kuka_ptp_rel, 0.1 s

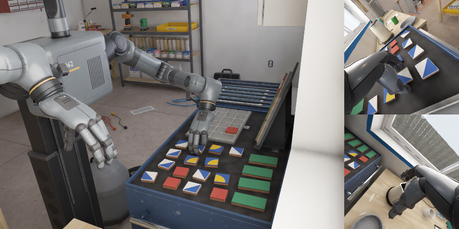R joints 55 138 -56 130 -67 42 -165, 418 -332 272, 0 0 -100, 100 0 0, 96, tips 17 -13 122, 29 106 123, 6 107 125, -18 107 121. L joints 18 52 -29 117 81 -72 -45, 468 146 17, 0 -1 -100, -4 100 -1, 53, tips 17 -12 124, 27 -82 125, 6 -82 125, -13 -40 67. Torso joints 781. Base. Camera 844 -728 597, -43 80 -42, 89 45 -7

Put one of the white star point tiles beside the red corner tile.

L: GRIP(51.7)
L: SET_thumb({thumb_x 0.1, thumb_y -3.0, thumb_z 0.4})
L: SET_index({index_x -0.3, index_y 3.1, index_z 0.0})
L: SET_middle({middle_x 0.0, middle_y 3.1, middle_z 0.0})
